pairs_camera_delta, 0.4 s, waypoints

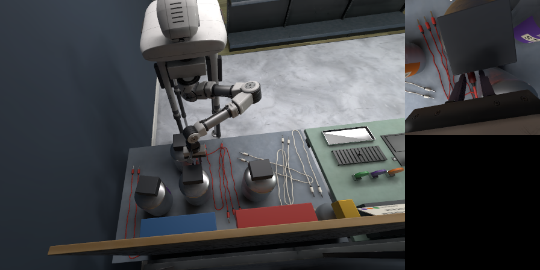R -31 152 1035, 10 69 71, -99 10 3, 30. Base. Camera 1910, -9 -53 -84

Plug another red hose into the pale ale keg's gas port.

position x=+0 y=-13 z=-9 rotation rx=-0.1 ry=+0.0 rz=+0.0 | base forward=+0 left=+0 turn_left=+0.0
